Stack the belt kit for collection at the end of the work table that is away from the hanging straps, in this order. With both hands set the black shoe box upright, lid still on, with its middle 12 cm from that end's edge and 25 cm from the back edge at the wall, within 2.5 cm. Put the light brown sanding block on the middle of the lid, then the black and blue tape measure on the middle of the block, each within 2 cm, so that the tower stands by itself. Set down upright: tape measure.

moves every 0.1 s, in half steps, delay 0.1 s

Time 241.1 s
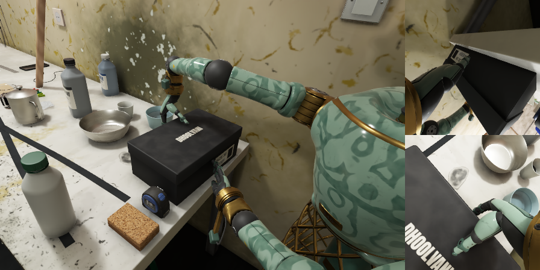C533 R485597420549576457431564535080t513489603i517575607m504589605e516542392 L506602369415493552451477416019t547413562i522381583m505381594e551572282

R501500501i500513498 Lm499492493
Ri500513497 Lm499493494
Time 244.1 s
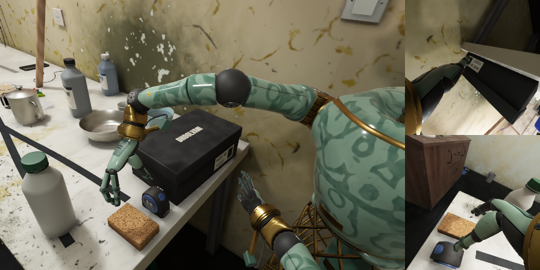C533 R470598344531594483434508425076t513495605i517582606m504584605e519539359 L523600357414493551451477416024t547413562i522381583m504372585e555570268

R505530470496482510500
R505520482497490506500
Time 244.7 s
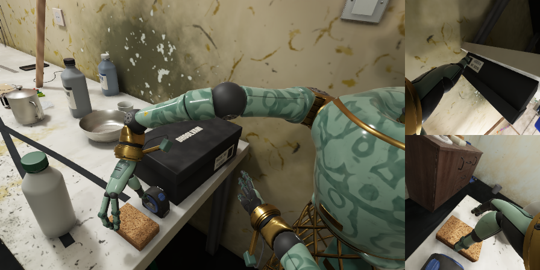C533 R470605337526595483446500416076t513495605i517582606m504584605e518544358 L523600357414493551451477416024t547413562i522381583m504372585e555571268

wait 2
R503500503
hold
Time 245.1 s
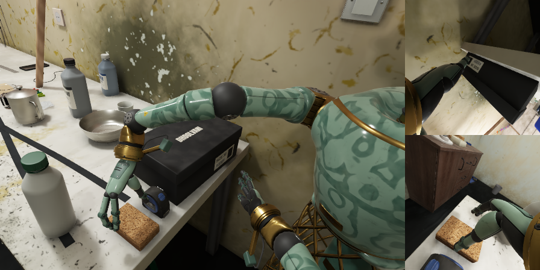C533 R470604337526595483446500416076t513495605i517583606m504584605e518544358 L523600357414493551451477416024t547413562i522381583m504372585e555571268

hold
hold
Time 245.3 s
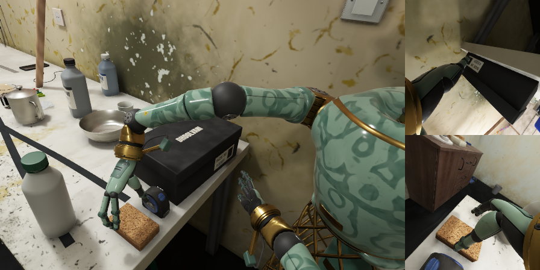C533 R470604337526595483446500416076t513495605i517583606m504584605e518544358 L523600357414493551451477416024t547413562i522381583m504372585e555571268

R506518503
R508536506
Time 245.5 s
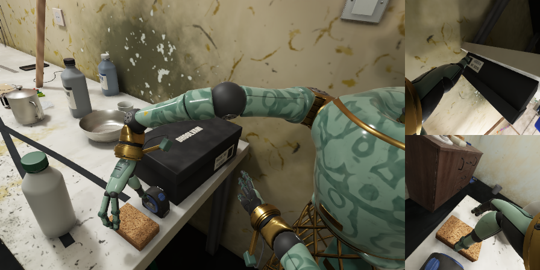C533 R470605338526595483446500416076t513495605i517583606m504584605e518544358 L523600357414493551451477416024t547413562i522381583m504372585e555571268

R507544507
R506544506
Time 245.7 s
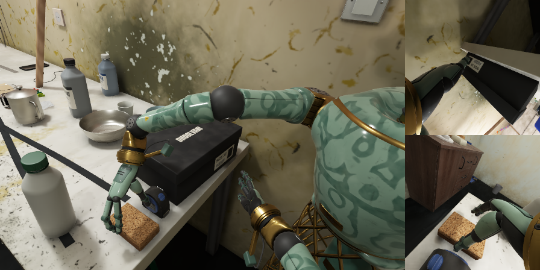C533 R471609338526595483446500416076t513495605i517583606m504584605e518546358 L523600357414493551451477416024t547413562i522381583m504372585e555571268

R506536503
R504528501
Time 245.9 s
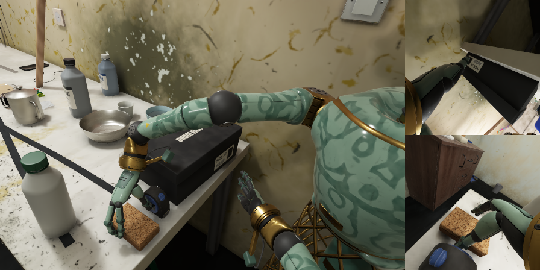C533 R471615339526595483446500416076t513495605i517583606m504584605e517550359 L523600357414493551451477416024t547413562i522381583m504372585e555570268

R503516500
hold
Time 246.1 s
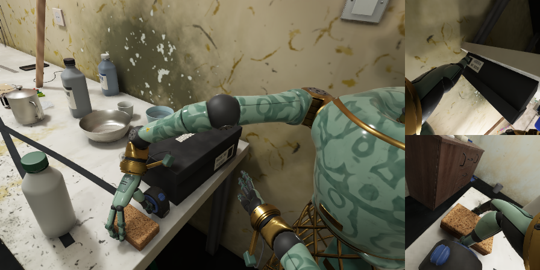C533 R471617339526595483446500416077t513495605i517583606m504584605e517551360 L523600357414493551451477416024t547413562i522381583m504372585e555570268

Ri500501499
Ri500501499
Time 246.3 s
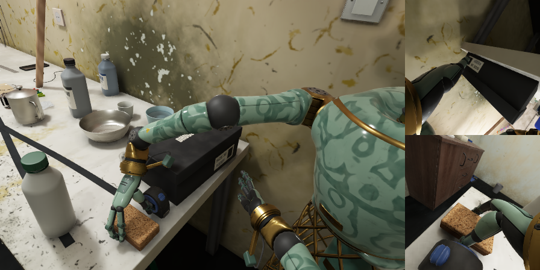C533 R471617339526595483446500416077t513495605i517583606m504584605e517551360 L523600357414493551451477416024t547413562i522381583m504372585e555571268

Rt500503500i500504499m500495501
Rt500511499m500488500
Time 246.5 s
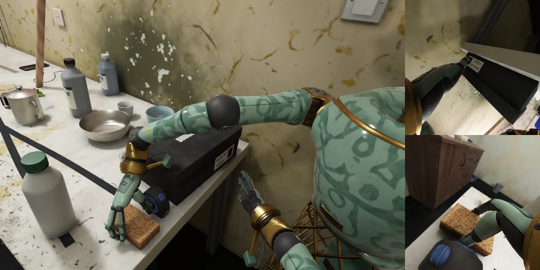C533 R471617339526595483446500416076t513495605i517582606m504584605e517551360 L523600357414493551451477416024t547413562i522381583m504372585e555571268

Rm500488500
Rt500510499m500490499
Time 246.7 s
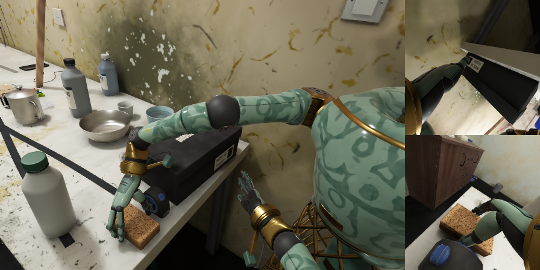C533 R471617339526595483446500416065t513503605i518586605m504575605e517551360 L523600357414493551451477416024t547413562i522381583m504372585e555571268

Rt500499500m499500500
Rt500506501i500496501m500498500
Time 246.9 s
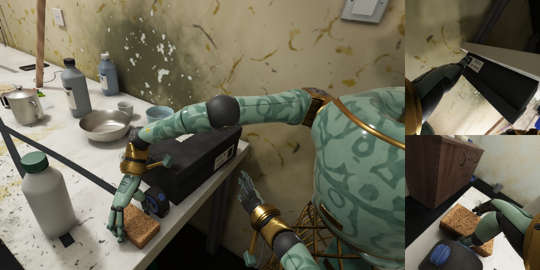C533 R471617339526595483446500416065t513503604i518587605m504575605e517551360 L523600357414493551451477416024t547413562i522381583m504372585e555571268

Rt500512501i500491503m500496500
Rt500518500i500489503m500494500
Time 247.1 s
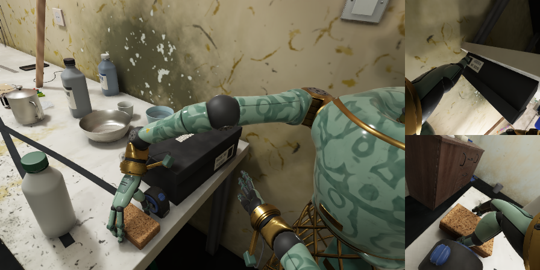C533 R471617339526595483446500416064t513503605i517585606m503575605e517551360 L523600357414493551451477416024t547413562i522381583m504372585e555571268

R503498500t500515499m500493499
R503484500i500494501m500491499
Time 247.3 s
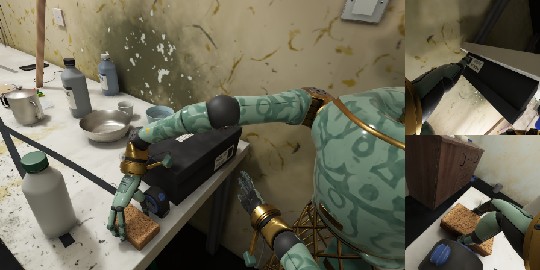C533 R471617339526595483446500416059t513506605i518580607m503576606e517551360 L523600357414493551451477416024t547413562i522381583m504372585e555571268

R503464500t500514499
R504444501
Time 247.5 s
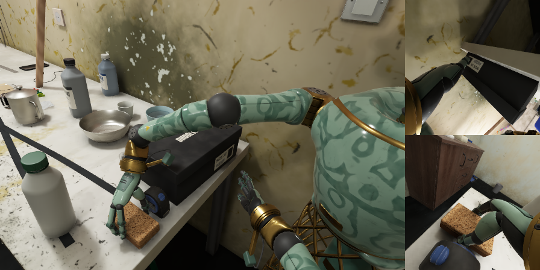C533 R471614339526595483446500416059t513506605i518579607m503576605e517550359 L523600357414493551451477416024t547413562i522381583m504372585e555571268

R504430507
R505418520500502500500
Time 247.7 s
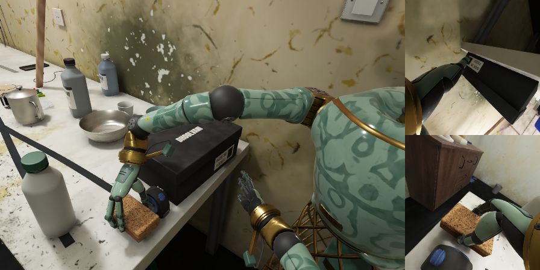C533 R471607339526595483446500416058t513506605i518579607m503576605e518546358 L523600357414493551451477416024t547413562i522381583m504372585e555571268

R509412536
R517418553500502500500
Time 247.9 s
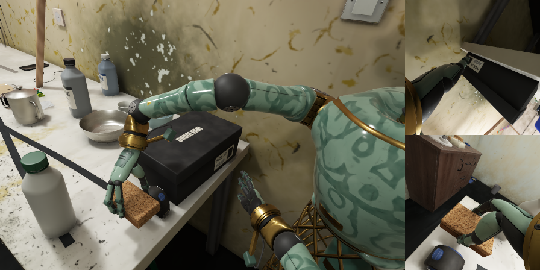C533 R472595344525595483445500416058t513506605i518578607m503576605e520536359 L523600357414493551451477416024t547413562i522381583m504372585e555571268

R524430566500504500500
R531446576
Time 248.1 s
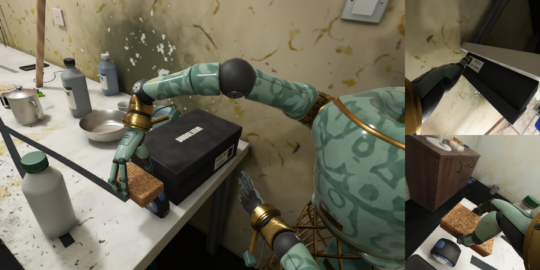C533 R473589349525595482444499417058t513506605i518578607m503576605e521533360 L523600357414493551451477416024t547413562i522381583m504372585e555571268

R537462584501502499500
R542480590501502499500
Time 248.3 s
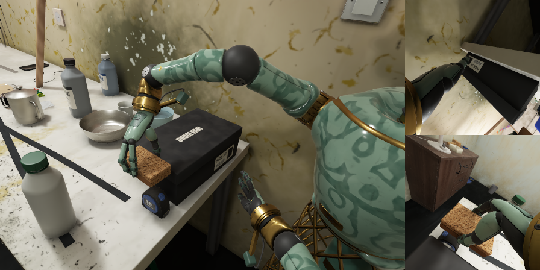C533 R477583358525595482443499418058t513506605i518578607m503576605e522528362 L523600358414493551451477416024t547413562i522381583m504372585e555571268

R545492593501502499500
R546498591501502499500
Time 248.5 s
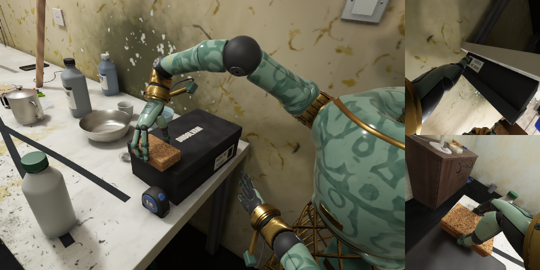C533 R483581370525595482442499418058t513506605i518578607m503576605e523523368 L523600358414493551451477416024t547413562i522381583m504372585e555571268

R546502591501502499500t499514499i500497500m501491499
R546504591501502499500
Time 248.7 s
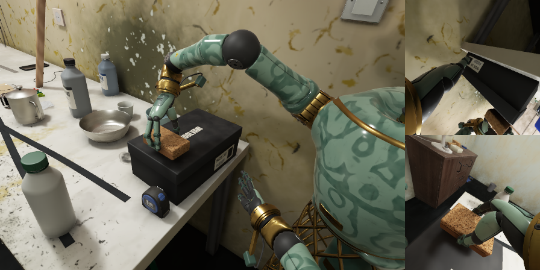C533 R486581378525595482441500419058t513506605i518578607m503576605e523522371 L523600358414493551451477416024t547413562i522381583m504372585e555571268

R546506589501502499500
R542506579
